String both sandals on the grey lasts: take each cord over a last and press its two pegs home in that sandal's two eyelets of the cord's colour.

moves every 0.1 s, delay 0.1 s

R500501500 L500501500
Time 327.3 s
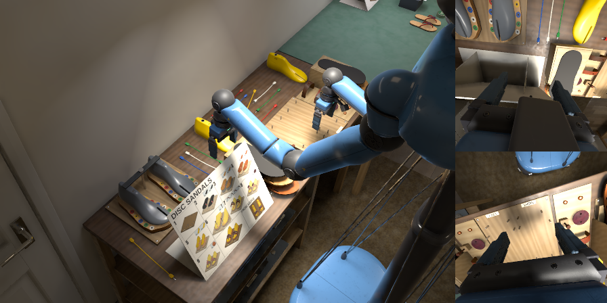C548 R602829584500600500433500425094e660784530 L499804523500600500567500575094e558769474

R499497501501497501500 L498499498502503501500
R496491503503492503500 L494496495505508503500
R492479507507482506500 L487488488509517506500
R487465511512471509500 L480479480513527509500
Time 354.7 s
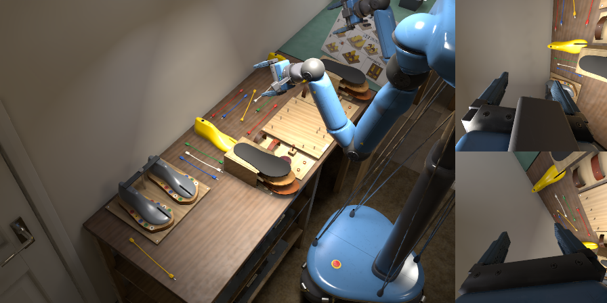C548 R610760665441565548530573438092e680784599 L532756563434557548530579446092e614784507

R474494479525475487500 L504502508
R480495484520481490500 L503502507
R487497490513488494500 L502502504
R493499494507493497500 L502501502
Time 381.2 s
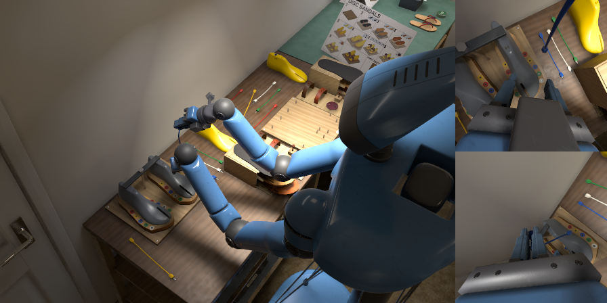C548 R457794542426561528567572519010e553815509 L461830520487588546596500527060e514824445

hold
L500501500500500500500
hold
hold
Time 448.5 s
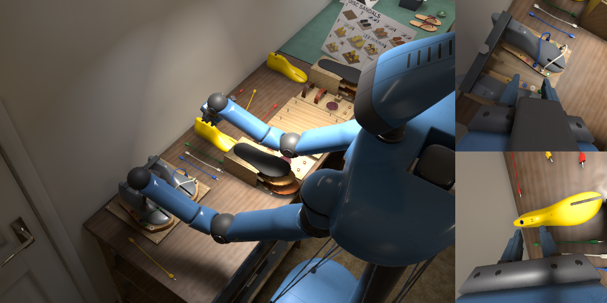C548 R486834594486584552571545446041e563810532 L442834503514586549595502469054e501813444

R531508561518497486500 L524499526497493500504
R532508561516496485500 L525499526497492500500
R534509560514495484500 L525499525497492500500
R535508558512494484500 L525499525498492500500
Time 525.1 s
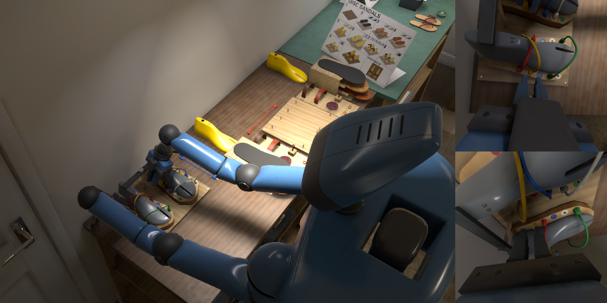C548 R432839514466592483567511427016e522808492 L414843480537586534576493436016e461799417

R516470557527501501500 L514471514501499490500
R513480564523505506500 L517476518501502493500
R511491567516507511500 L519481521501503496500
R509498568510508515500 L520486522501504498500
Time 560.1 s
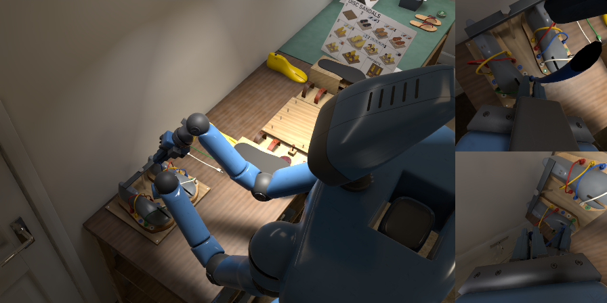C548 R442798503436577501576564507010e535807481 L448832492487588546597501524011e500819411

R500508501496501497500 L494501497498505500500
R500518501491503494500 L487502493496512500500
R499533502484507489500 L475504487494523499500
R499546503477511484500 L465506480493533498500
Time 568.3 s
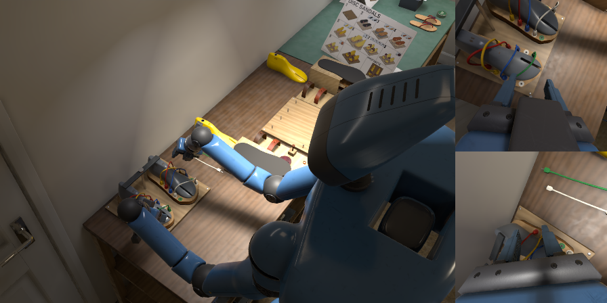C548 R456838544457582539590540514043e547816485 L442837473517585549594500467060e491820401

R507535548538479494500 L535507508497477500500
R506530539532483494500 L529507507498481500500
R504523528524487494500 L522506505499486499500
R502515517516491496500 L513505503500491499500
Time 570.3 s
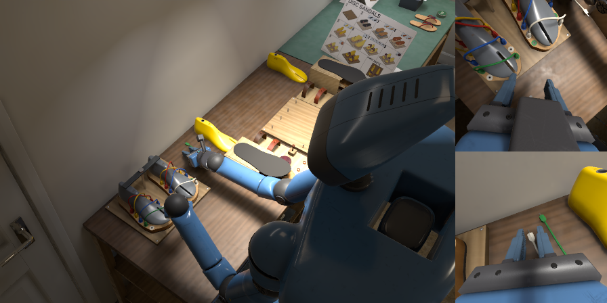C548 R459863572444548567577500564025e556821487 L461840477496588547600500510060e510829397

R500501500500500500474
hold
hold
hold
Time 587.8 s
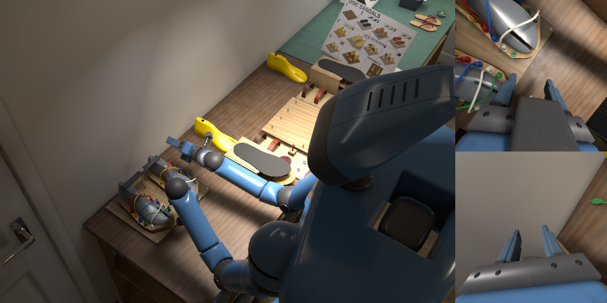C548 R447836562426520564553576537043e559824481 L469847490507593536599499484060e506823408

R521539543520502457500 L536513529506486501500
R520534536515501460500 L532511524506488501500
R516528528509500466500 L526509519506490500500
R512520519505500476500 L517506513505493500500
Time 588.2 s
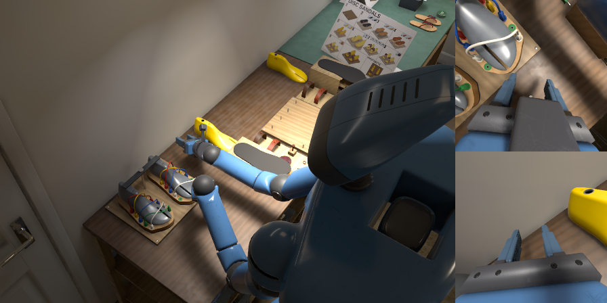C548 R455850578442538572582526551043e553818489 L483851501499590543600500502060e515826408

R507512510502499485500 L510504507503496500500
R504507504501500492500 L505502504
R502503502500500496500 L503501502501499500500
hold
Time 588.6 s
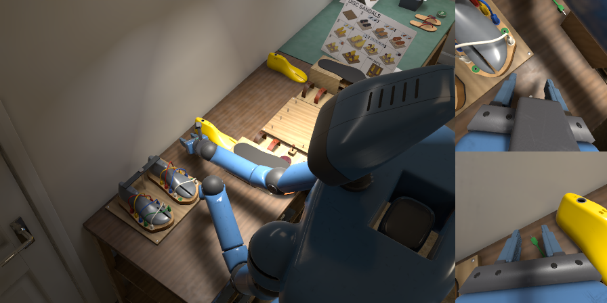C548 R459856584454548574585501553043e549814493 L488853505495588547600500509060e518827407

R500501500500500500500 L501501500
hold
hold
hold
R499507502500500500483
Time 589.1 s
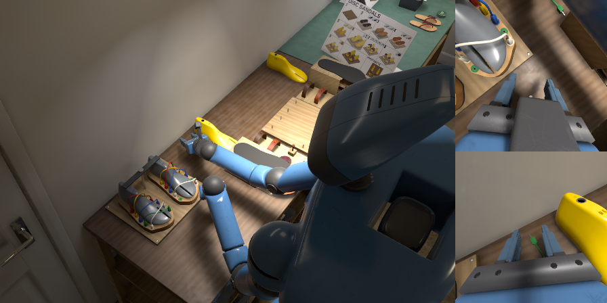C548 R459856584454548574585500553043e549813493 L489853505495588548600500510060e519827407

R499513503
R499515503
R500516502500501500500
R500512501
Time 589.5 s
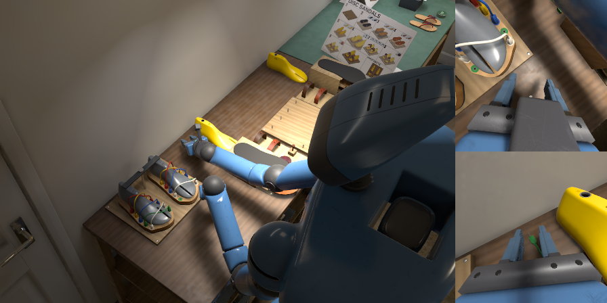C548 R458860585454549574585500553026e547811495 L489853505495588548600500510060e519827407

R500507499
hold
R500502500
R500501500500500500474
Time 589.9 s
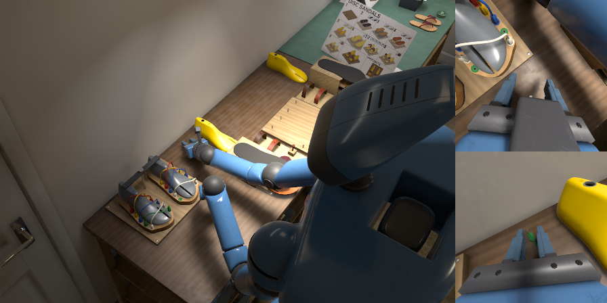C548 R458863585454548575585500552026e546810496 L489853505495588548600500510060e519827407

hold
R500501500
hold
hold
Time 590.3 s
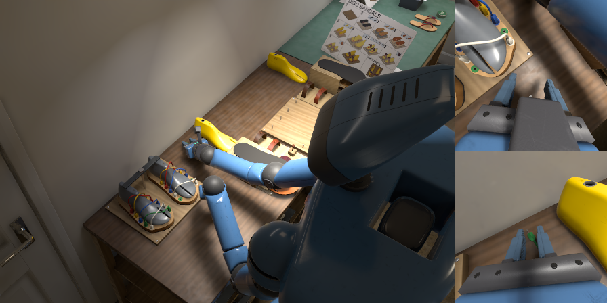C548 R458863585454548575585500552020e546810496 L489853505495588548600500510060e519827407

hold
hold
hold
R500500500
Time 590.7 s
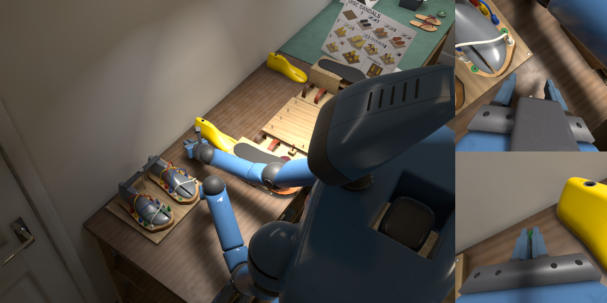C548 R458863585454548575585500552010e546810496 L489853505495588548600500510060e519827407

R500493500
R502484500498502502500
R508473499490509509500
R516464497480517516500
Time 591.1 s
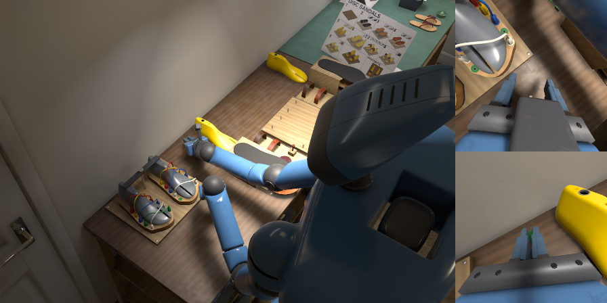C548 R459858585455550574587504549010e547811495 L489853505495588548600500510060e519827407

R522457492472519520500
R526452488468516522500
R527450480467510522500
R527452472468505520500
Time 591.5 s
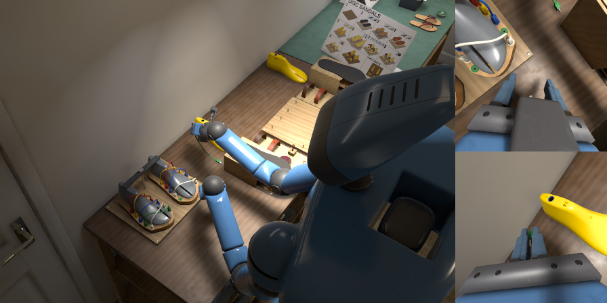C548 R469838581455565560587546516010e553816494 L489853505495588548600500510060e519827407

R524457463472499517500
R522464455476494513500
R518475447481490508500 L500501499500500499500
R515486442486487503500
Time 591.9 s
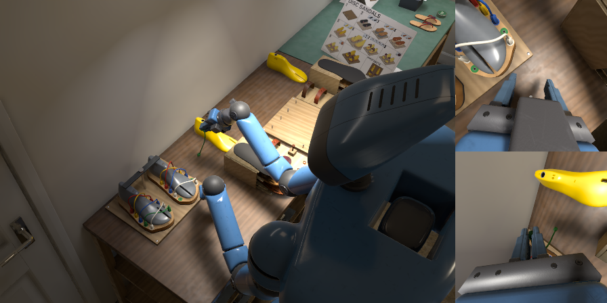C548 R478822567439571534575566497010e561820495 L489853505495588548600500510060e519827407

R513494439490486500500
R511499440493486498500
R508503450495488497500
R505504462497491497500
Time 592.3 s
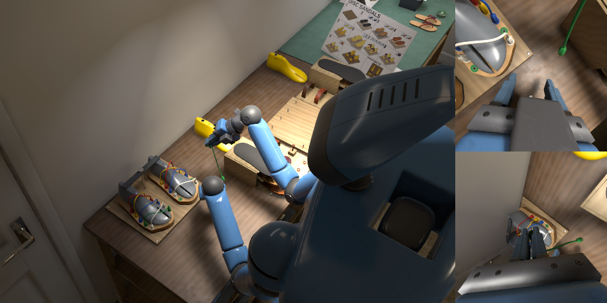C548 R484817541433574510574567502010e566824489 L489853505496588548600499510060e519827407

R503503476498494497500
R502503486
R501502493499499499500
R500502497499499500500
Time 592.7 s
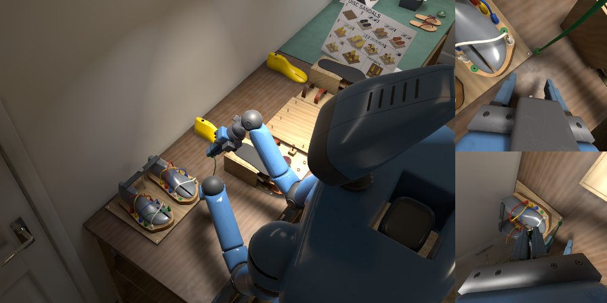C548 R486818528436577502576564507010e567826486 L489853505496588548600499510060e519827407

R500501499 L500501500
hold
hold
hold
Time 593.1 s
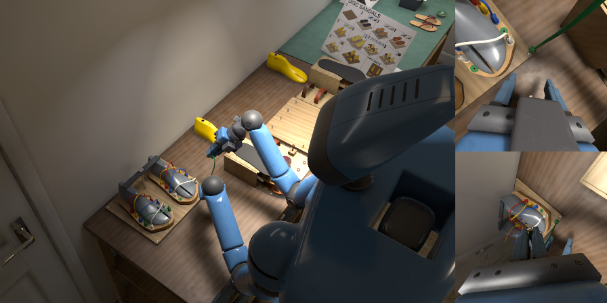C548 R486818528436576501576564507010e567826486 L489853505496588548600499510060e519827407

hold
hold
hold
hold
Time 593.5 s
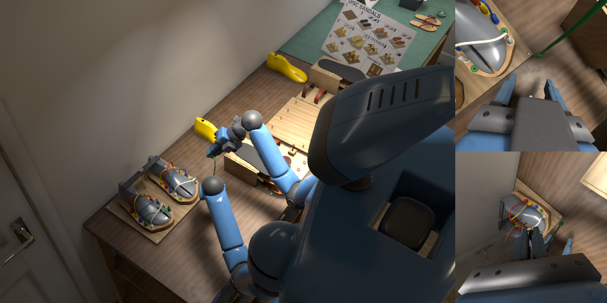C548 R486818528436576501576564507010e567826486 L489853505496588548600499510060e519827407

hold
hold
hold
hold
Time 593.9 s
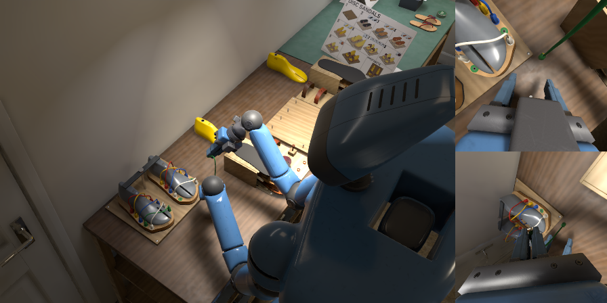C548 R486818528436576501576564507010e567826486 L489853505496588548600499510060e519827407

hold
hold
hold
hold
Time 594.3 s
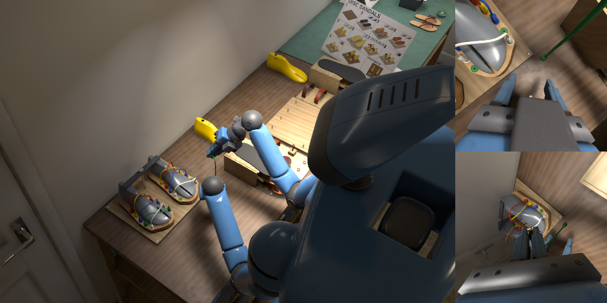C548 R486818528436576501576564507010e567826486 L489853505496588548600499510060e519827407

hold
hold
hold
hold
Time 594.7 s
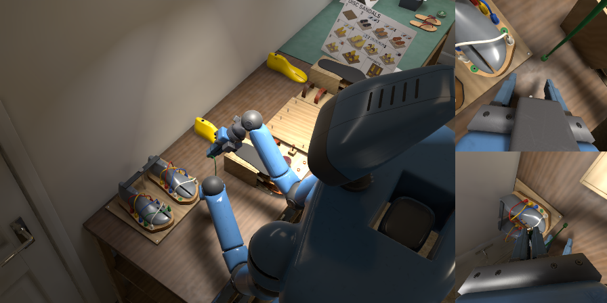C548 R486818528436576501576564507010e567826486 L489853505496588548600499510060e519827407

hold
L505501506500491502490
L510501513500481503476
L511501519501478504500
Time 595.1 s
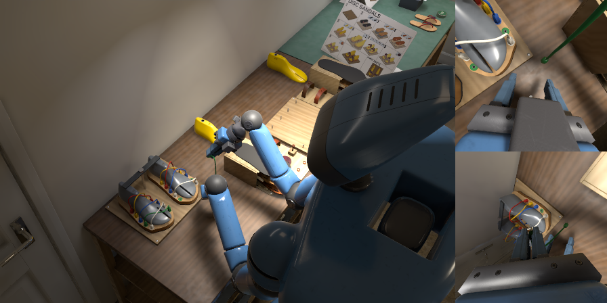C548 R486818528436577501576564507010e567826486 L490853507490588547598501519060e519827407

L509501522501479504468
L505502520500483503500
L502501516500488502500
L500501509501493501500
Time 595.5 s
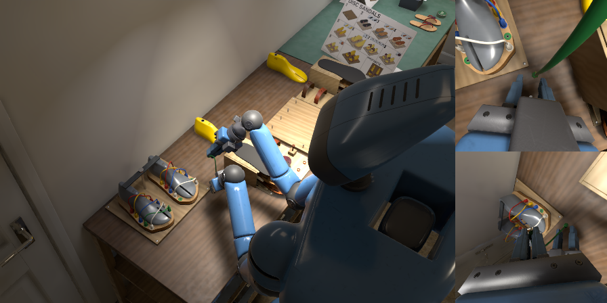C548 R486818528436576501576564507010e567826486 L493853516473587542588506546028e524824415

L500501504
L500501501500500500500
hold
hold
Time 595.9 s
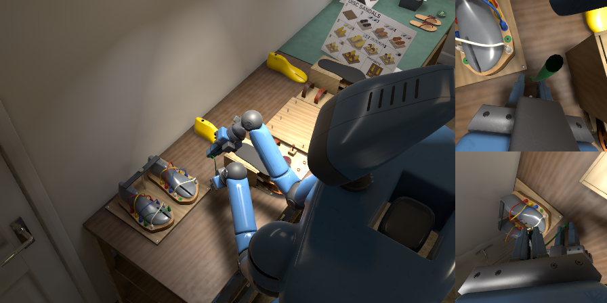C548 R486818528436576501576564507010e567826486 L493853518470586541587506550028e524822417

hold
hold
hold
L501501499500500500472
hold
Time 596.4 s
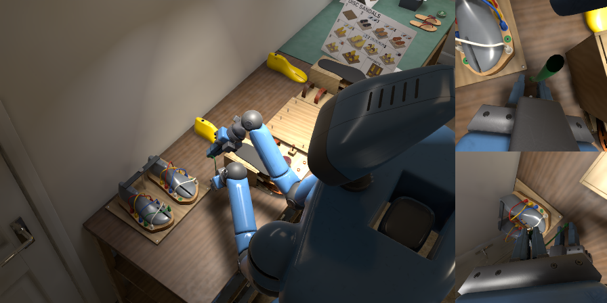C548 R486818528436576501576564507010e567826486 L493853518471586541587506550028e524822417

hold
hold
hold
hold
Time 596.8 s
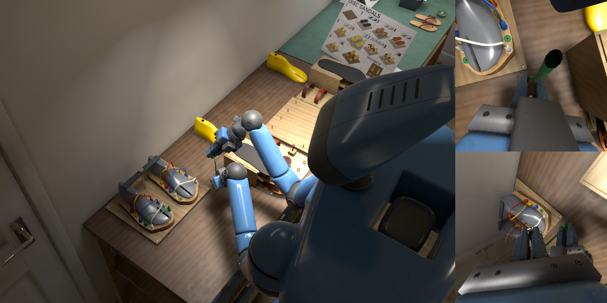C548 R486818528436576501576564507010e567826486 L493853518471586541587506550011e524822417

hold
hold
R498504501497502498500 L494498496497504499500
R495509503492504496500 L484493491493510497500
R490517506484508492500 L471485484489521494500
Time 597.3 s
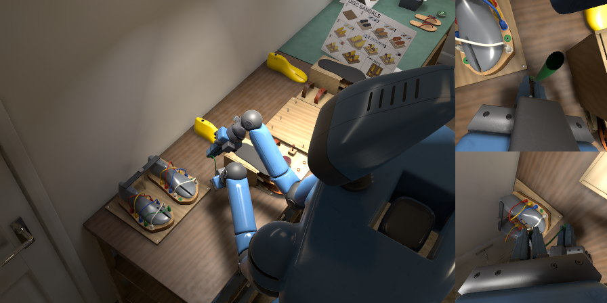C548 R486819528436577500577563505010e567826486 L492853517472587540588506547011e523822417

R486524508478512488500 L459479477488531492500
R483528509475515485500 L452478473491539491500
R482531508474517483500 L450481473497544492500
R481533507475520481500 L450490477505546494500
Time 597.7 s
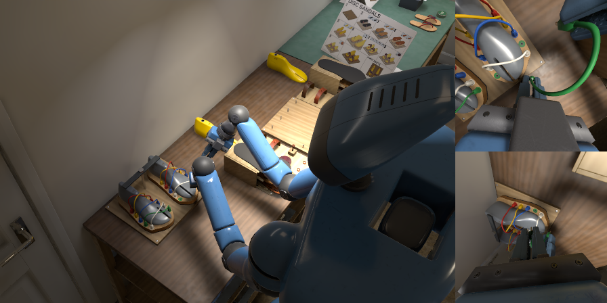C548 R480828531449585485585546474010e560820493 L476844508498594533600501505011e509817420

R481535504477520481500 L454502483511543495500
R483537498483516485500 L467515492513532497500
R485535494489512490500 L482523502511519499500
R490525493 L496521506506509501500
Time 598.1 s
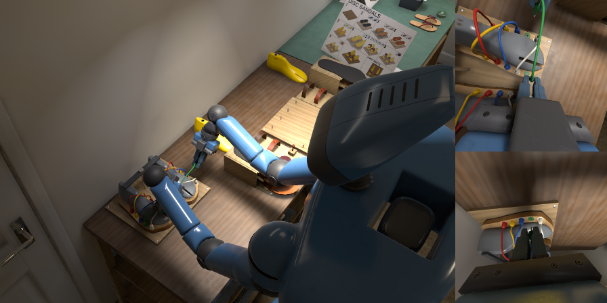C548 R472843533466588466580509441010e550810500 L457844500527589537585497447011e492810419

R495514495 L503513505
R499507497 L505507504
R500504498 L503504502
hold
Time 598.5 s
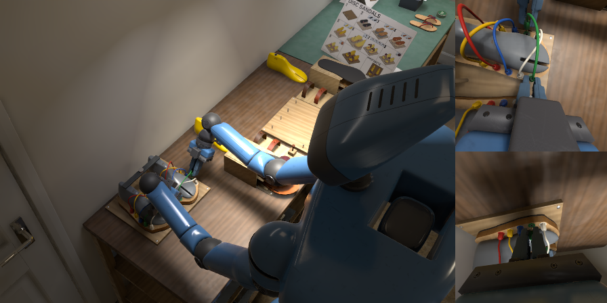C548 R469850530467588465577503437010e548810499 L456851502529587540580500440011e491810419

hold
hold
hold
hold
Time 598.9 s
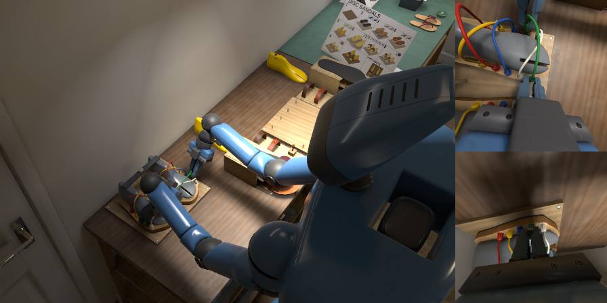C548 R469851530467588465577503437010e548810499 L456851503529587540580500440011e491810419

hold
hold
R499501499500500501500 L501501500
R499502498 L501502500
R500504498 L501504500
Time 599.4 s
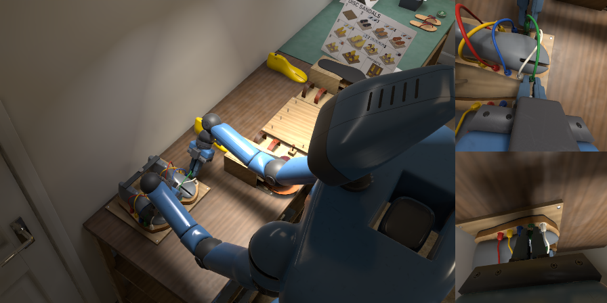C548 R469851530467587465577504437010e548810499 L457851503529587540580500440011e491810419

R501506499 L501506500
R501507500 L501507500
R500506500 L500506500
R500504500
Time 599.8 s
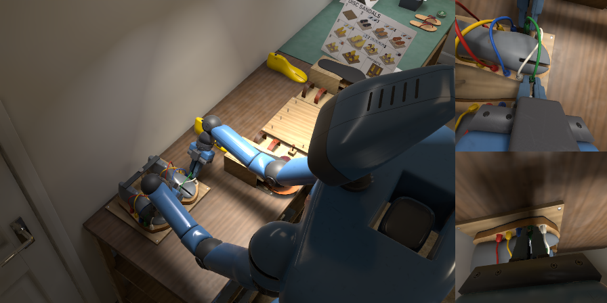C548 R468852530466587465577504437010e549810499 L457853503529587540580501440011e491810419

L500503499
hold
hold
R500509500 L501509500499500500500
R500515500501500499500 L501515500498500500500
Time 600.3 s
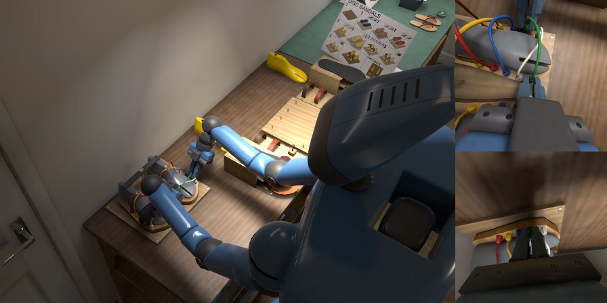C548 R468853530466587465577504437010e549810499 L457853503529587540580501440011e491810419

R500515499501500498500 L501515500
R500515499 L501515500497500500500
R500514499500500498500 L501514500
hold
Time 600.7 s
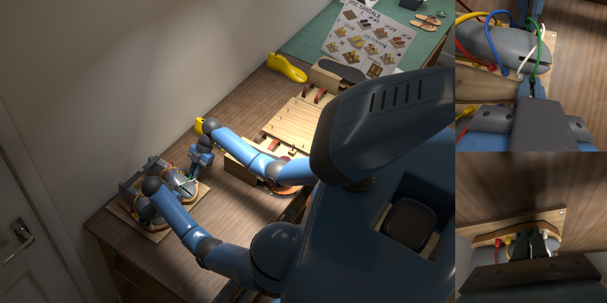C548 R468855529466588466577505437010e548810499 L457856503529587540580501440011e491809419

R500514500500500497500
R500513500 L501513500
R500506500500500499500 L501507499499500500500
R500499500500500500500 L501500499500500500500
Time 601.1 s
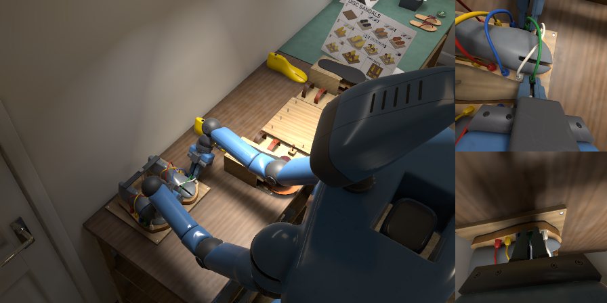C548 R468856529467588465577504437010e548810499 L457856503529587540580501440011e491809419

R500498500500500500500 L501499499
hold
hold
R501498500500500501510 L501499500500500500510
